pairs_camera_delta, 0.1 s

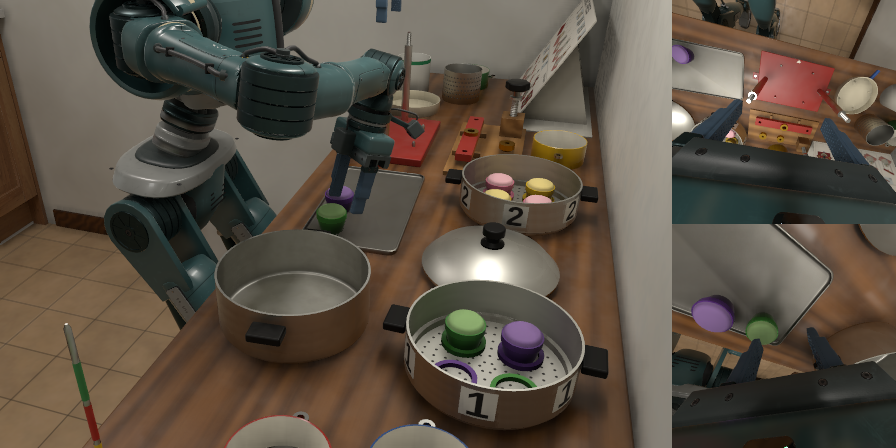R 17 -44 1043, -24 90 35, 48 43 -77, 62. L 108 -435 1289, 0 87 49, 32 -46 83, 110. Base. Camera 552, 0 -87 -49

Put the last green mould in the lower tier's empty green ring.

R: position x=-20 y=-8 z=+25 rotation rx=-1.0 ry=-3.6 rz=+0.3 | L: position x=+0 y=+0 z=+0
